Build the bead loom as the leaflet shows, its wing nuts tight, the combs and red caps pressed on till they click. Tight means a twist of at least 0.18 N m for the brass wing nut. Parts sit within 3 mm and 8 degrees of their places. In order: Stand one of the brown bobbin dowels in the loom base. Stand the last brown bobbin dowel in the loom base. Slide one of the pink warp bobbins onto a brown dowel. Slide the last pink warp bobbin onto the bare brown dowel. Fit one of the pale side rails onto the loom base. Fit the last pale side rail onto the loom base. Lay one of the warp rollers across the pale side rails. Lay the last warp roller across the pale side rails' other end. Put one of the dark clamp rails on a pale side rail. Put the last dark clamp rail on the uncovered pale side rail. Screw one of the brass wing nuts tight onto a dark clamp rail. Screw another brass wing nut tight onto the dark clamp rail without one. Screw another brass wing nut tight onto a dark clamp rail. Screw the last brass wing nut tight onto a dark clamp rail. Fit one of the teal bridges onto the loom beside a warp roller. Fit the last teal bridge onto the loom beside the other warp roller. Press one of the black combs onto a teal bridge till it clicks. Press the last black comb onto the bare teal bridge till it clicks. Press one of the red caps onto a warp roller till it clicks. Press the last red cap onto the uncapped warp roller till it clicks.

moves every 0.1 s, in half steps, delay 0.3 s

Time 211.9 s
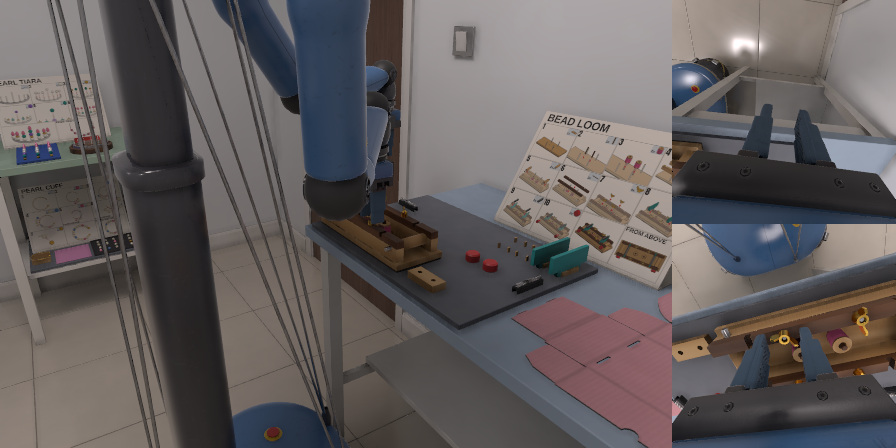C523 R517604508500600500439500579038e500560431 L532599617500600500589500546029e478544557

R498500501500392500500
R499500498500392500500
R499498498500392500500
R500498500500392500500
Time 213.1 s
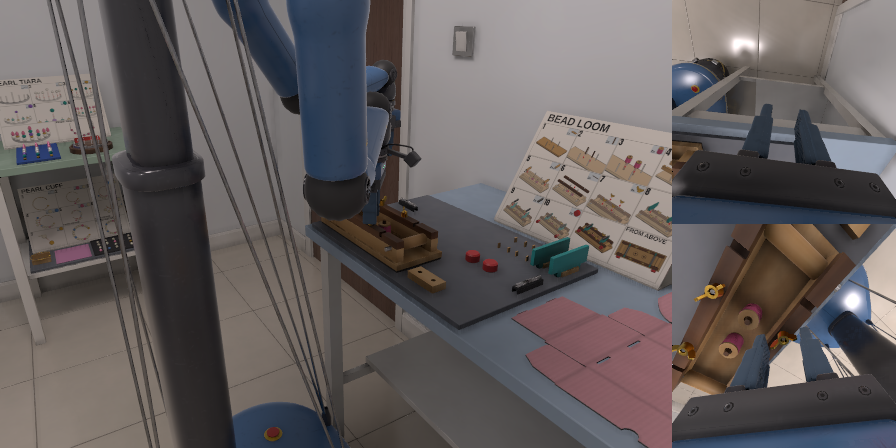C523 R517604508499600500491500400038e500560431 L532599617500600500589500546029e478544557

R500500500500392500500
R500500500500400500500
R500500500500438500500
R499500498500478500500
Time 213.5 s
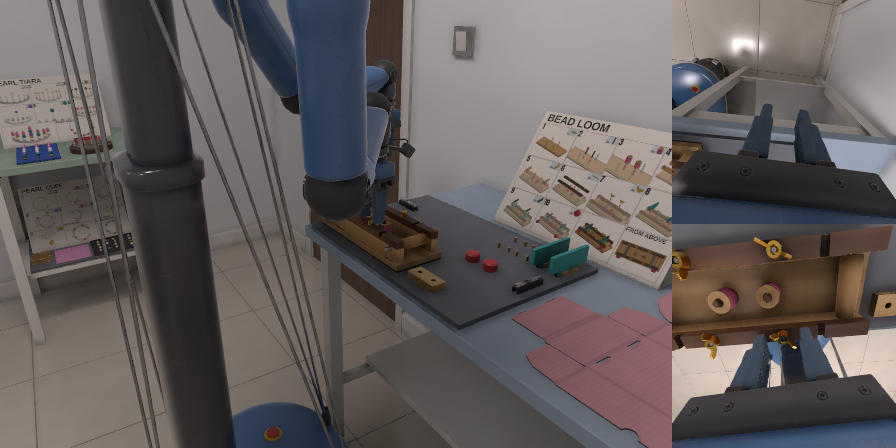C523 R517604507500600500574500433038e500560431 L532599617500600500589500546029e478544557

hold
R500498500
hold
hold
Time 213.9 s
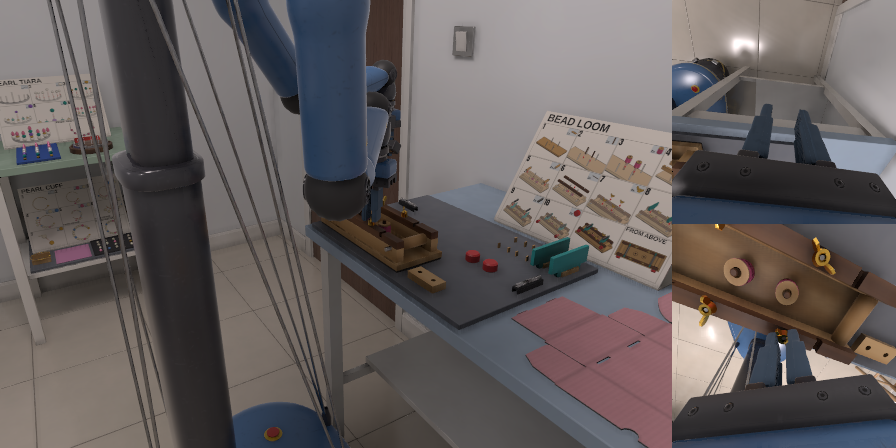C523 R517604507500600500590500456003e500560431 L532599617500600500589500546029e478544557

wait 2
R500498500500546500500
R500498500500592500500
R500498500500608500500
R500498500500610500500
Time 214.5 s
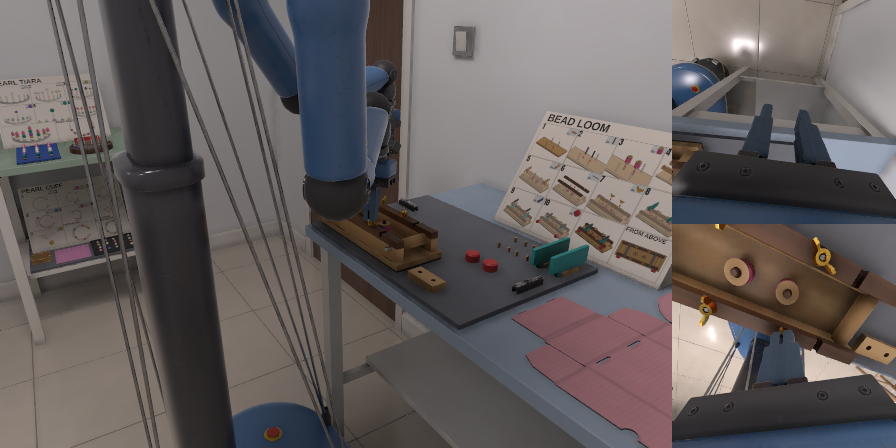C523 R517604507499600500588500452002e500560431 L532599617500600500589500546029e478544557

R500498500500608500500
R502498499500608500500
R502498499500610500500
R502498499500610500500
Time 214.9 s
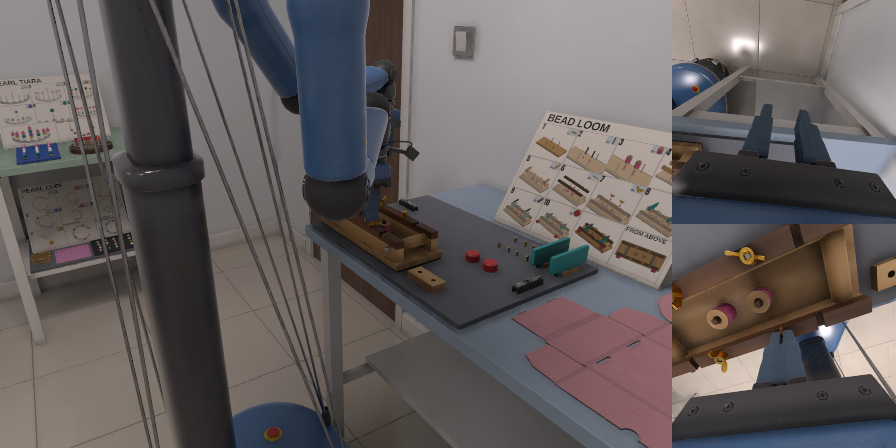C523 R517604508499600501515501401002e500560430 L532599617500600500589500546029e478544557

R502498499498608501500
R502498499498608501500
R502498499500608500500
R501498497500608500500
